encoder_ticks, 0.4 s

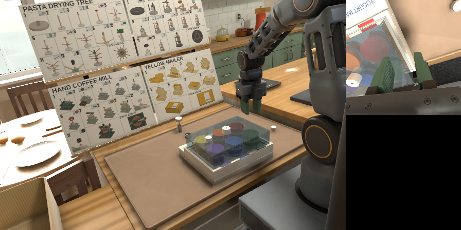R joints 13 10 120 0 51 -1, 422 -81 159, 0 1 -100, -21 -98 -1, 36. Torso joints 506. Base. Camera -220 528 552, 83 -38 -41, -46 -88 -13
2194,2157,3411,2053,2625,2034,36,506,0,0,2048

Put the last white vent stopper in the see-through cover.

2341,2239,3317,2051,2635,1950,36,506,0,0,2048
